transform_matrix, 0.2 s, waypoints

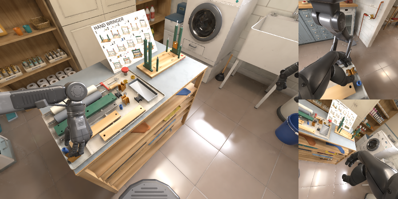R 327 -397 1162, 0 0 -100, 94 34 0, 32, tips 15 23 124, 23 70 125, 6 71 126, -10 40 66, -22 39 60. L 255 302 922, -31 50 -81, 74 66 13, 34, tips 15 -22 125, 24 -71 125, 6 -71 125, -10 -40 66, -22 -39 60. Base. Head 0 50. Camera 71 -1 1437, 64 0 -77, 0 -100 0
right matrix: -0.338 0.941 0.001 0.327 0.941 0.338 0.002 -0.397 0.002 0.002 -1.000 1.162; gripper: 0.032; thumb: 0.015 0.023 0.124; index: 0.023 0.070 0.125; middle: 0.006 0.071 0.126; ring: -0.010 0.040 0.066; little: -0.022 0.039 0.060
left matrix: -0.600 0.739 -0.307 0.255 0.557 0.661 0.502 0.302 0.574 0.130 -0.809 0.922; gripper: 0.034; thumb: 0.015 -0.022 0.125; index: 0.024 -0.071 0.125; middle: 0.006 -0.071 0.125; ring: -0.010 -0.040 0.066; little: -0.022 -0.039 0.060
base: 0.000 0.000 0.000
head: -0.001 0.873

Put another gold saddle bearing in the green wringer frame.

right matrix: -0.337 0.942 0.005 0.326 0.942 0.337 0.005 -0.396 0.003 0.006 -1.000 1.162; middle: 0.006 0.070 0.126; ring: -0.010 0.040 0.065; little: -0.021 0.039 0.060
left matrix: -0.592 0.747 -0.302 0.255 0.564 0.652 0.507 0.300 0.575 0.130 -0.807 0.914; index: 0.024 -0.071 0.126; middle: 0.006 -0.071 0.126; little: -0.021 -0.039 0.059
head: 0.004 0.863
